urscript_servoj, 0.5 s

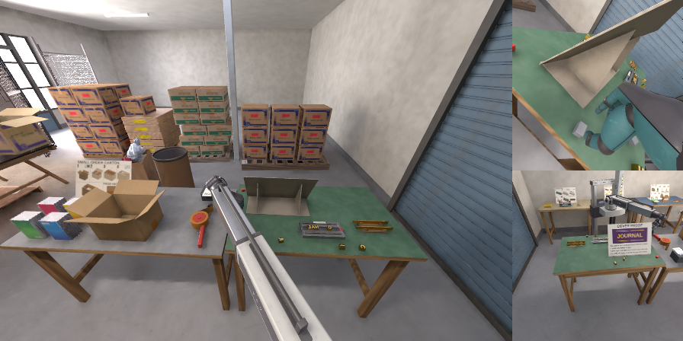R joints -12 89 297 -36 -101 106, 812 45 73, 0 0 -100, -13 -99 0, 19, tips 15 21 122, 15 75 123, 6 36 87, -9 32 78, -18 32 70. Torso joints 582. Base. Camera 41 147 786, 83 -23 -51, -27 -96 0
servoj([-0.2033, 1.5588, 0.297, -0.6203, -1.7559, 1.8494])
rq_move(202)
set_thumb([0.015, 0.021, 0.122])
set_index([0.015, 0.075, 0.123])
set_middle([0.006, 0.036, 0.087])
set_ring([-0.009, 0.032, 0.078])
set_little([-0.018, 0.032, 0.070])
set_torso([0.582])
set_base([0.000, 0.000, 0.0000])

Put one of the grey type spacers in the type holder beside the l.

servoj([-0.2098, 1.5281, 0.299, -0.6162, -1.7347, 1.8724])
set_middle([0.006, 0.036, 0.086])
set_base([0.000, 0.000, 0.0003])
